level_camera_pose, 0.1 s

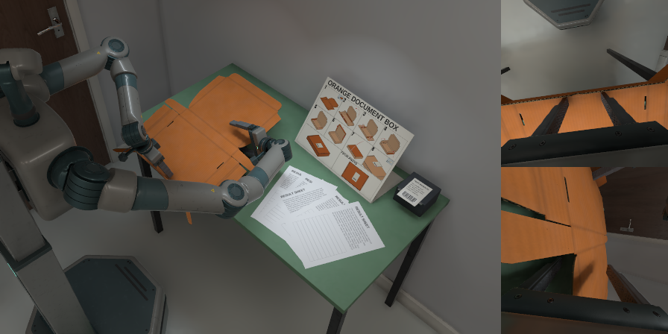R -39 1353 1406, -63 37 68, -25 -93 27, 110. L -332 1420 1293, 25 94 24, -68 -1 73, 79. Base. Camera 2223, 1 74 68, 100 -1 0
R490838602437537568475407527110 L417855573525594524432499573079 B500500500

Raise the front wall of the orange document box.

L417853574516597516432499573080
